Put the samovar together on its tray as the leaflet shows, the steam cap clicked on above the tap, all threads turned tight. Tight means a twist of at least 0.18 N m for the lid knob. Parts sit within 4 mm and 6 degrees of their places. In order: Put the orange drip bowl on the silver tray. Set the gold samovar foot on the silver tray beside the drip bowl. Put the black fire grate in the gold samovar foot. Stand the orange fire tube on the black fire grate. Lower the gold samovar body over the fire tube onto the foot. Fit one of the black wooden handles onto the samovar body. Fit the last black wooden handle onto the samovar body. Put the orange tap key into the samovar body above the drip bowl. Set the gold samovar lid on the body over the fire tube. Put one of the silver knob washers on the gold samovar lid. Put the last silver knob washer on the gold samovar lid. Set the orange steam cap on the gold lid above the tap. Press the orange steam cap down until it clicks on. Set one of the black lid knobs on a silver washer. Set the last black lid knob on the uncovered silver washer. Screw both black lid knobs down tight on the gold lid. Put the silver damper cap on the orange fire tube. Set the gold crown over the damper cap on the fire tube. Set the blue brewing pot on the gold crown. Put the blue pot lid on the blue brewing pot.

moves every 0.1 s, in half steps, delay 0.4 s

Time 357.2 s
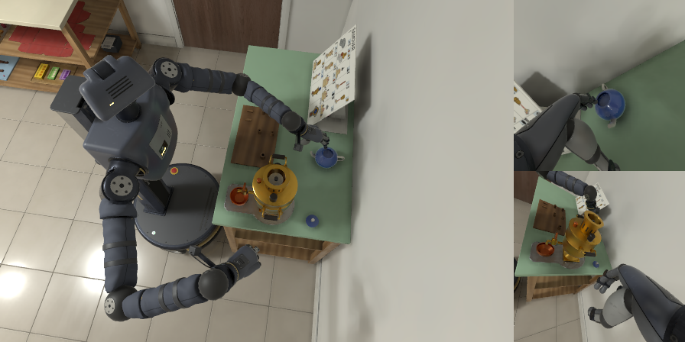C565 R492747293501600500574500568034t515522625i523571625m507571626r490540566l479539559e410739263 L569798416499600500401499483096t515518619i521388620m504387622r487386618l472390599e492767471

R501500502 L515514499501492497500
L505504503
L500502500
hold
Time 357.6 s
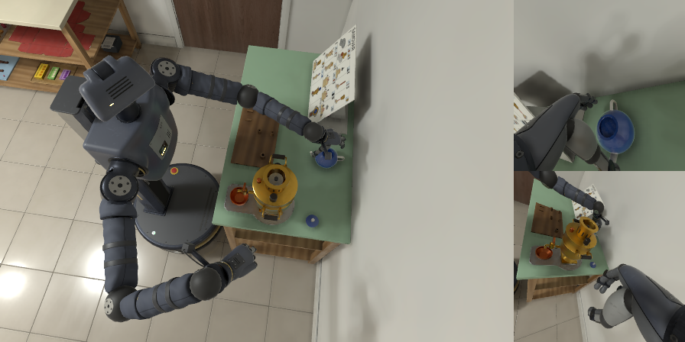C565 R491742292500600500575500566034t515522625i523571625m507571626r490540566l479539559e411738263 L583800413499600500407499462096t515518619i521388620m504387622r487386618l472390599e497761454

R500500500
hold
hold
L499520503
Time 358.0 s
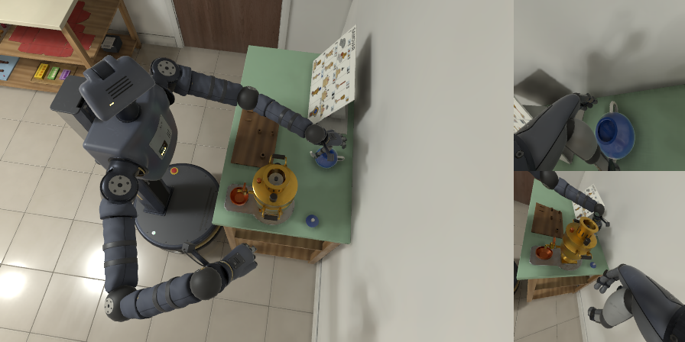C565 R491741292500600500575500566034t515522625i523571625m507571626r490540566l479539559e411738263 L584801414500600500408500461096t515519619i521388620m504387622r487386618l472390598e497760453

L499540503
L500552500
L502552499
L500546500
L499532503499500498500
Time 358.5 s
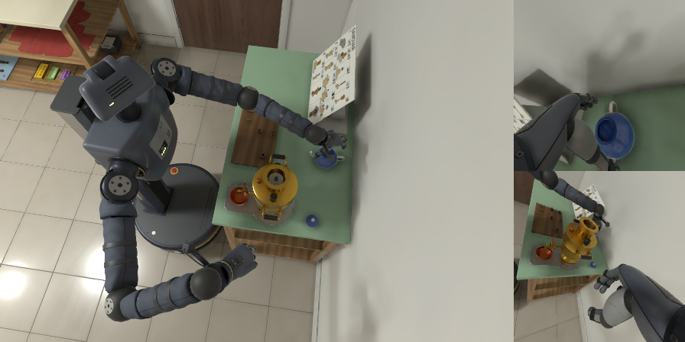C565 R491741292500600500575500566034t515522625i523571625m507571626r490540566l479539559e411738263 L584804414500600500408500461096t515519619i521388620m504387622r487386618l472390598e496762453

L498516501
hold
hold
hold
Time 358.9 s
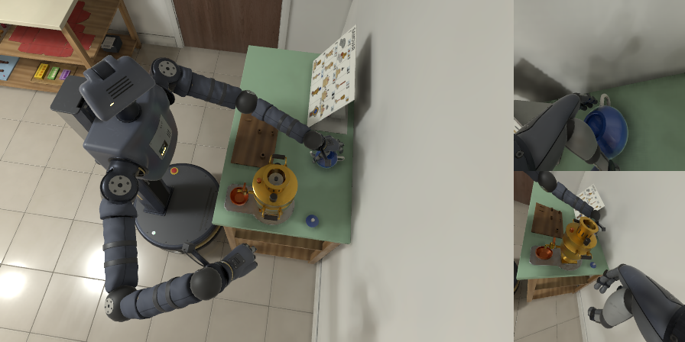C565 R491741292500600500575500566034t515522625i523571625m507571626r490540566l479539559e411738263 L584813414500600500408500461096t515519619i521388620m504387622r487386618l472390598e495765451

Lt500493504i500508504m500509503r500509504l500511507
Lt500489505i500511505m500512503r500513504l500514508
Lt500489505i500511505m500512503r500512503
Lt500489502i500509502m500508501r500511501l500503501
Lt500503499i500503501m500501501r500504500l500500501
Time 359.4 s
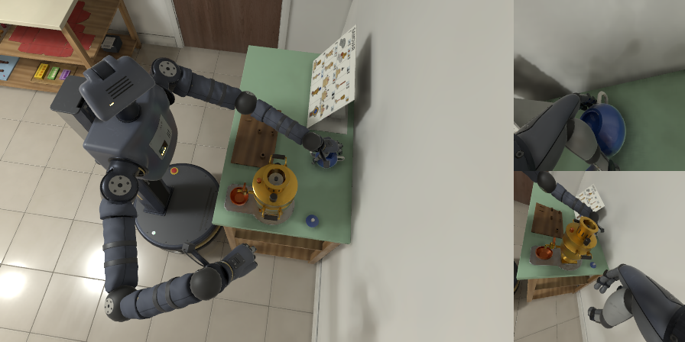C565 R491741292500600500575500566034t515522625i523571625m507571626r490540566l479539559e411738263 L584815414501600500408501461096t515518620i521389621m504389622r487388619l472392600e494766452

Lt500496501i500505501m500502500r500504500
Lt500489503i500507502m500503501
Lt500481504i499509502m500505500
L499482498498504501500r500502500
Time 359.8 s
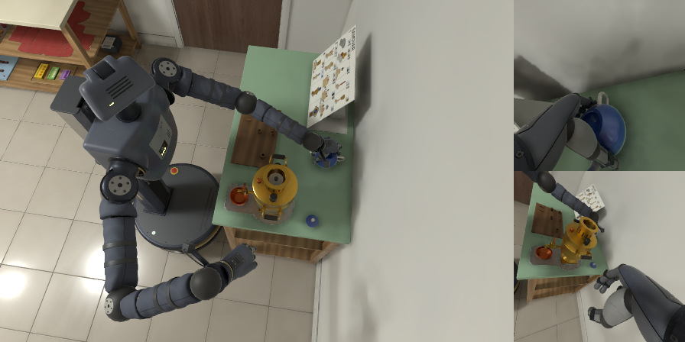C565 R491741292500600500575500566034t515522625i523571625m507571626r490540566l479539559e411738263 L584815414501600500408501461096t515511623i521398625m504399625r487402622l472402606e494766452

L494448496498508501500t500481504i499512501m501508500l500502501
L489412491500518500500i500512501m501509500r500503500
L477388482502530499500m501508500e511470541
L470378478500538500500r501503500
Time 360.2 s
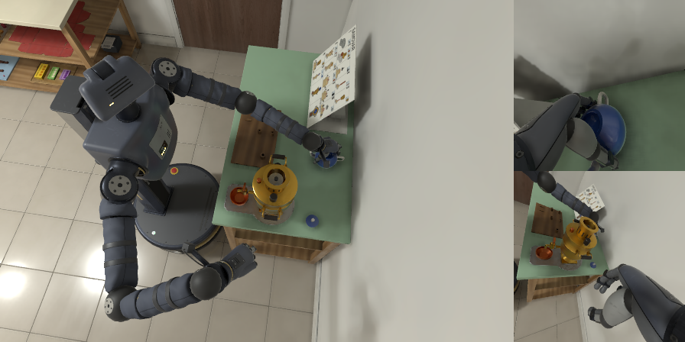C565 R491742292500600500575500566034t515522625i523571625m507571626r490540566l479539559e411738263 L584814414500600500407500462094t515509624i521399625m503400625r487403622l472404607e494766452

L469376476500542500500
L471378476500542500500
L470376474501542502500
L469376476501542502500
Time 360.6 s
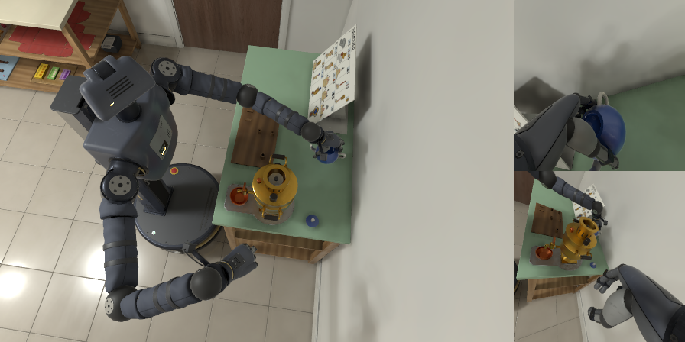C565 R491741292500600500575500566034t515522625i523571625m507571626r490540566l479539559e411737263 L580793410501600500402501481094t516510624i522400625m504400625r487403621l472406608e497761460

L469376476500542500500e516442503
L469380475500542500500e514440498
L465382469500544500500e511440490
L451396459500546500500e509450482
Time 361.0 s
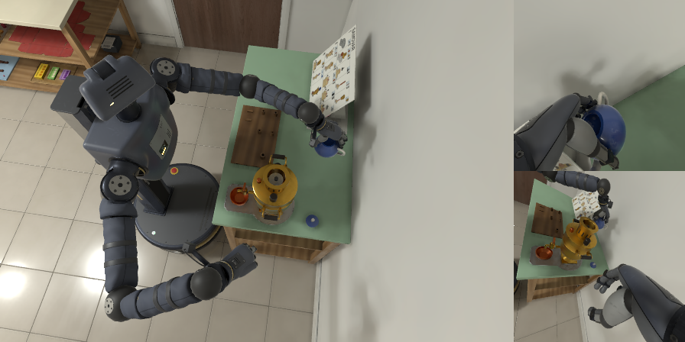C565 R491742292500600500575500566034t515522625i523571625m507571626r490540566l479539559e411737263 L573767405500600500401500513094t516510624i522401625m504400625r488403621l472406608e499752463

L434416446500546500500e506462479
L418446434501546502500e503482476
L409472427499546503500e502496474
L405490422498544501500
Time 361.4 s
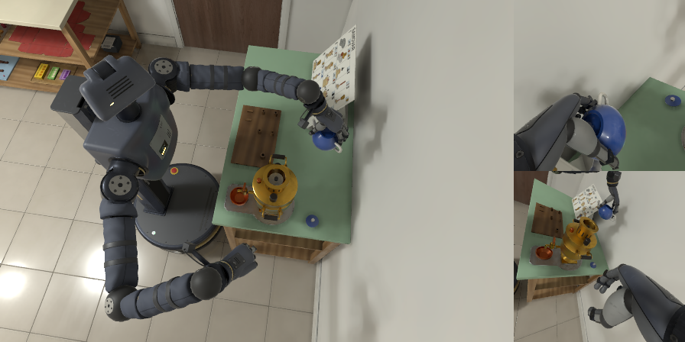C565 R491741292500600500575500566034t515522625i523571625m507571626r490540566l479539559e411737263 L565742398501600500410501545094t516510624i522401625m504400625r488403621l472406608e502739461

L402496420500540500500
L402498420500540500500e500494475
L403500422500540500500e502474487
L418506434501534502500e501470497
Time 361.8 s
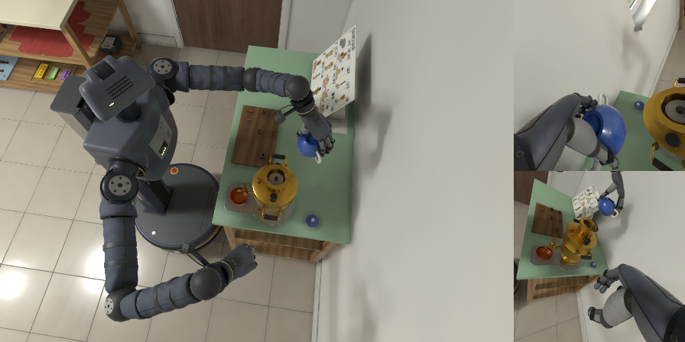C565 R491742292500600500575500566034t515522625i523571625m507571626r490540566l479539559e411738263 L546735383501600500431501572094t516510624i522401625m504400625r488403621l472406608e503738455

L443520453499524503500e501486502
L469522475499514503500
L489514491
Lt498482503i499509501r500504501
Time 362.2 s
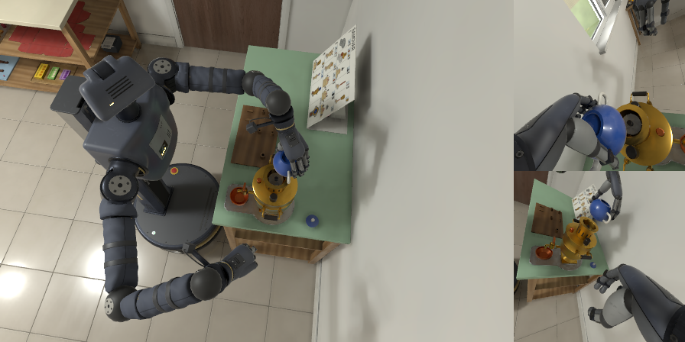C565 R491741292500600500575500566034t515522625i523571625m507571626r490540566l479539559e411737263 L528735368501600500452500588094t516510624i522401625m504400625r488403621l472406608e503736452

hold
hold
L500498500
hold
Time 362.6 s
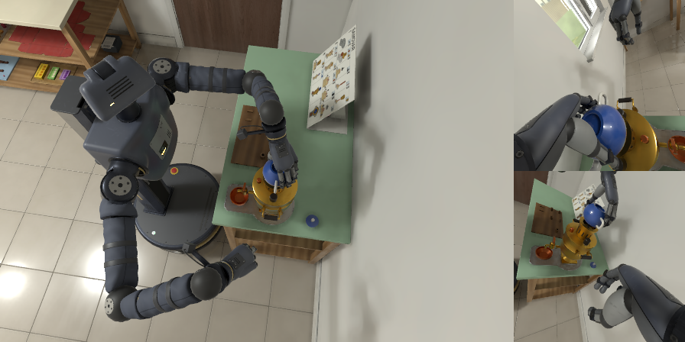C565 R491742292500600500575500566034t515522625i523571625m507571626r490540566l479539559e411737263 L521739363500600500460500592094t516510624i522401625m504400625r488403621l472406608e503734451

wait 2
L497500499505500496500
L497504497511500494500
L499512496
L499518498504500499500
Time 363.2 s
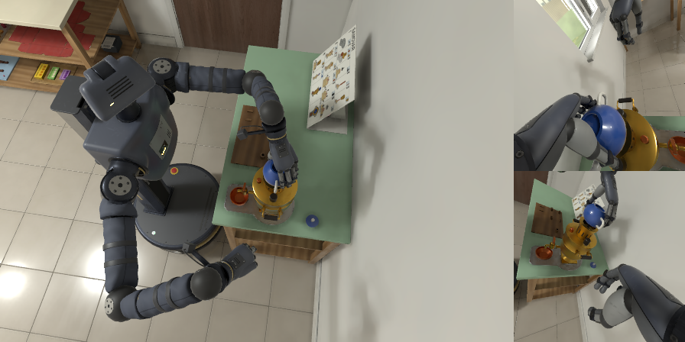C565 R491742292500600500575500566034t515522625i523571625m507571626r490540566l479539559e411737263 L522739363500600500460500592093t515509624i521401625m504401625r488404622l472406608e503735451

L499518503
L499512503
hold
Lt500482504i499509502r500502500
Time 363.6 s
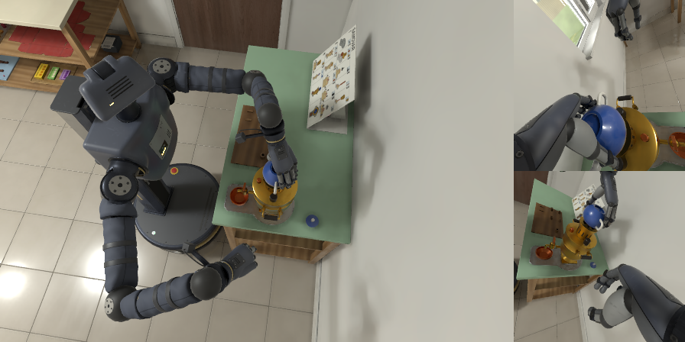C565 R491742292500600500575500566034t515522625i523571625m507571626r490540566l479539559e411737263 L521741362502600505460496592093t515509624i521401625m504401625r488404622l472406608e503734450

L500502500
hold
Lt501486503i499507501m500505500
Lt500496501i500503500m500502500r500501500
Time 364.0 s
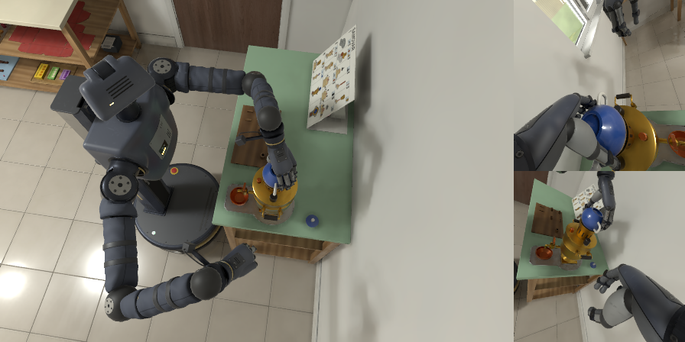C565 R491741292500600500575500566034t515522625i523571625m507571626r490540566l479539559e411737263 L521743363502600505460496592093t515509624i521401625m504401625r487404622l472406608e503735450

Lt500501500i500499500m500499500r500499500l500499500
Lt499503499i500498500m500498500r500498500l500498499
Lt500503499i500499501m500496500r500497500l500497499
Lt500504498i500500501m500496500r500495500l500495498
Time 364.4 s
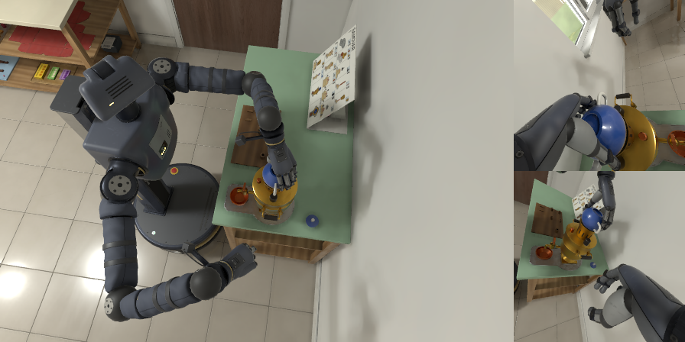C565 R491741292500600500575500566034t515522625i523571625m507571626r490540566l479539559e411737263 L521743363502600506460496592094t515510624i521400625m504400625r487403622l472406608e503735450

Lt500511494i500489496m500489497r500486497l499484491
Lt500508496i500489495
L500500500t500502498
Li500497498
Lr500499499
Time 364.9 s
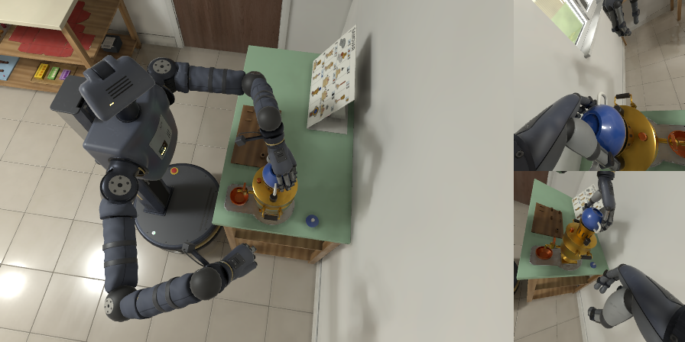C565 R491741292500600500575500566034t515522625i523571625m507571626r490540566l479539559e411737263 L521743363502600505460496592096t515514622i521398625m504397625r487400622l472404607e503735450

hold
Li500501500l500499499
hold
Ll500498499
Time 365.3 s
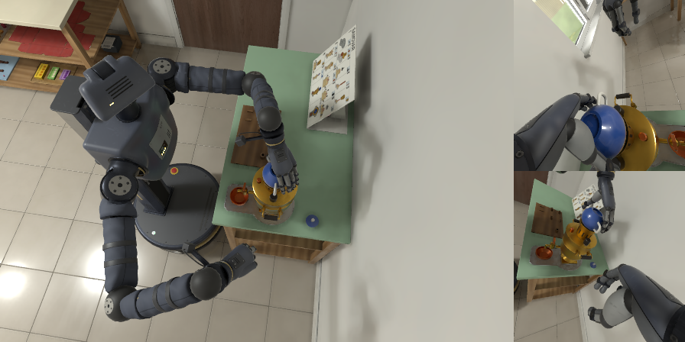C565 R491741292500600500575500566034t515522625i523571625m507571626r490540566l479539559e411737263 L521744363502600505460496592096t515518619i521387620m504387622r487388619l472391599e503735450

Ll500498499
L500494500l500497498
L500466500l500500499
L498436501
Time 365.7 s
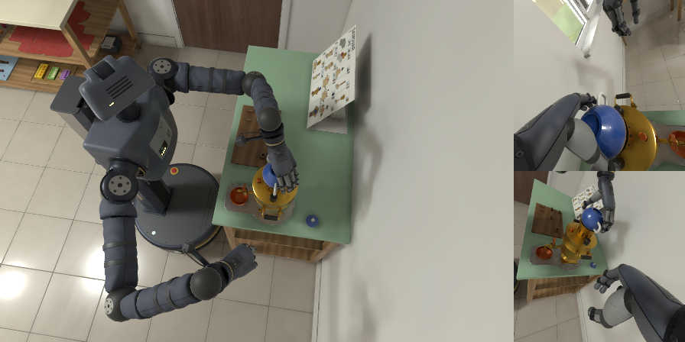C565 R491741292500600500575500566034t515522625i523571625m507571626r490540566l479539559e411737263 L521744362502600505460496592096t515518619i521389620m504387622r487387618l472392600e503735450

L498424501
L498432501l500499500e498444494
L500460500
L501486502
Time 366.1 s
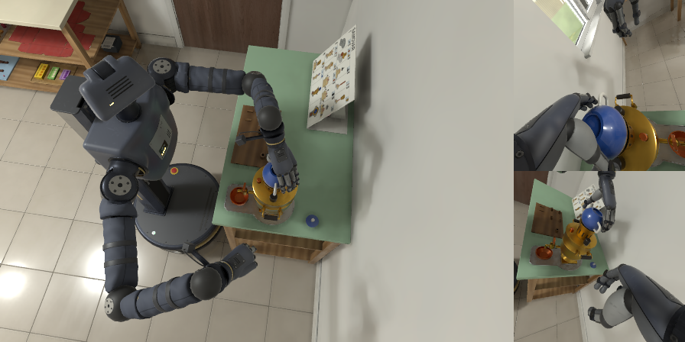C565 R491742292500600500575500566034t515522625i523571625m507571626r490540566l479539559e411737263 L522739363502600505460496592096t515518619i521389620m504387622r487387618l472390598e503731448

hold
hold
B500500501
B500500510
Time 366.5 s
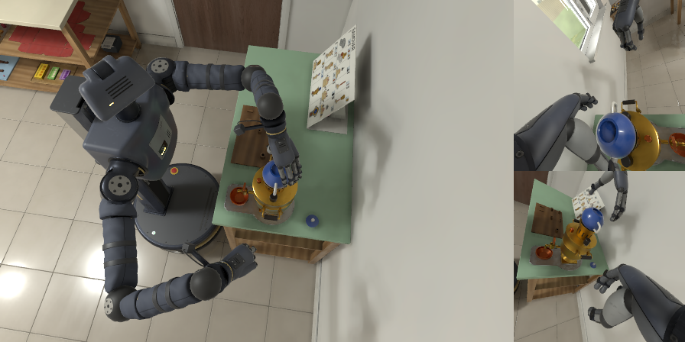C565 R491741292500600500575500566034t515522625i523571625m507571626r490540566l479539559e411737263 L521727362502600505460496592096t515518619i521389620m504387622r487387618l472389598e503723447

L500500500 B500500526
R503500503 L501500504 B500500544
R504500507 B500500557
L502500508 B500500563
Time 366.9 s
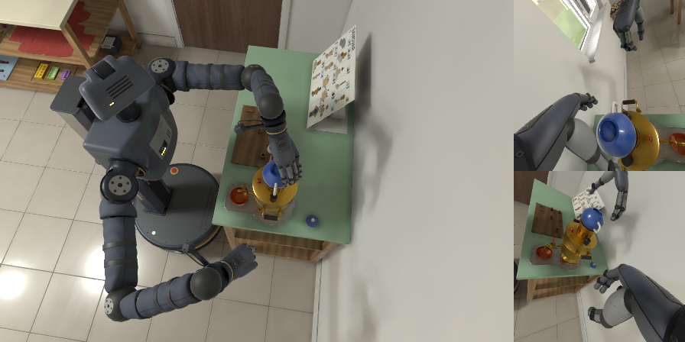C565 R491742292500600500575500567034t515522625i523571625m507571626r490540566l479539559e411737263 L521727363502600505460496592096t515518619i521389620m504387622r487387618l472390598e503723447

B500500562
B500500555
B500500543
L499500496 B500500526
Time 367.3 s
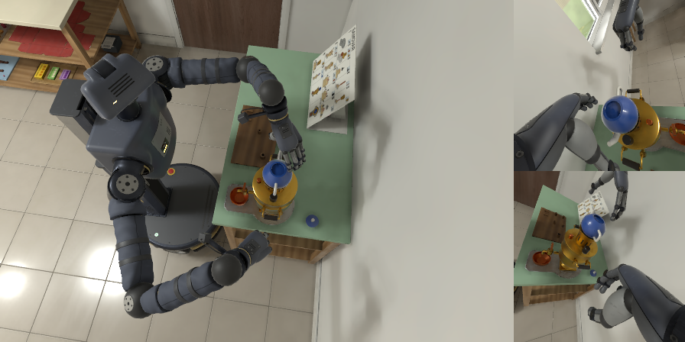C565 R506742307500600500565500576034t515522625i523571625m507571626r490540566l479539559e434737268 L526727381502600506447496585096t515518619i521389620m504387622r487387618l472390598e494723465

hold
R498500494 L500500494
hold
hold
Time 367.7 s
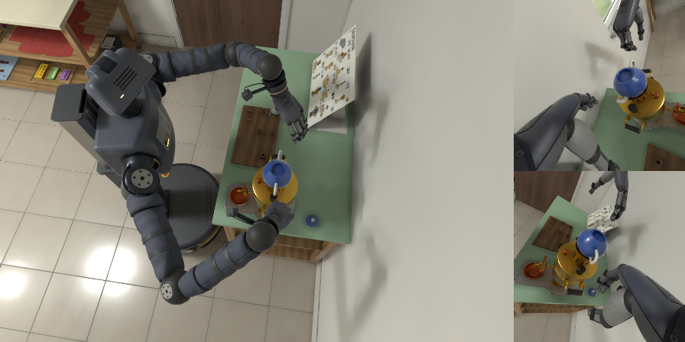C565 R519742326500600500552500585034t515522625i523571625m507571626r490540566l479539559e452737275 L527727402501600506435496576096t515518619i521389620m504387622r487387618l472390598e484723478

hold
R499498503
hold
hold
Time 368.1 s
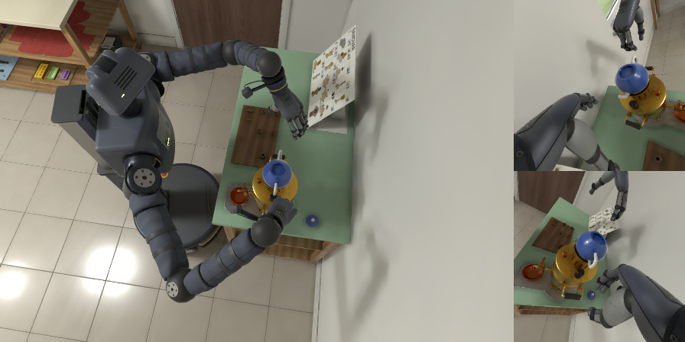C565 R519742326500600500552500586034t515522625i523571625m507571626r490540566l479539559e451737274 L527727402501600506435496576096t515518619i521389620m504387622r487387618l472390598e485723478

hold
hold
R520530510500498500500t500503499m500499499 L479512532498500501500
R544562517500496500500t500508499i500497500m500497499r500500498l500501499 L453526564
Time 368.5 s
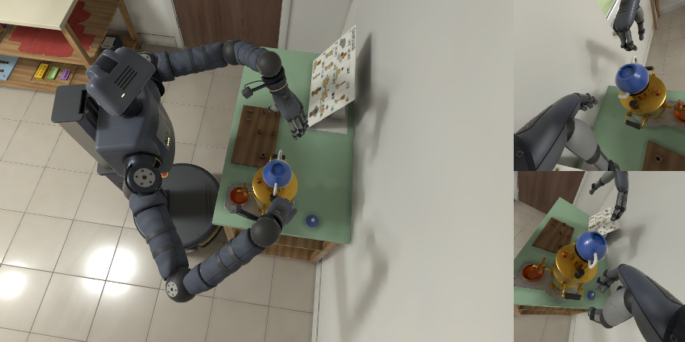C565 R519741326500600500552500586034t515522625i523571625m507571626r490540566l479539559e451737274 L527727402501600506435496576096t515518619i521389620m504387622r487387618l472390598e485723478

R559582525500496500500t500503500i500499500m500499500r499500500l500501500 L441536589496498501500
R566590527500494500500t500505499i500498500m500498500r500500499l500501499 L434540600494498502500
R568596526500494500500t500497500i501500500m500500501r500500501l500500501 L430540601494500502500
R568598526499494498500 L430540596496500501500
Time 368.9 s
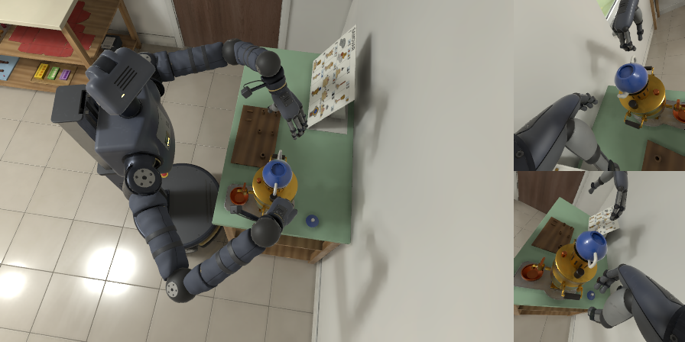C565 R522746327500600500551500586032t515524624i523571625m506570625r490540566l479539559e453740276 L524729406501600505435496576096t515518619i521389620m504387622r487387618l472390598e483727485

R568598526499494498500 L439536583
R568596526499494498500 L450528567499500503500
R568596526499494498500i499500500 L473516538499500503500
R569598526500494500500
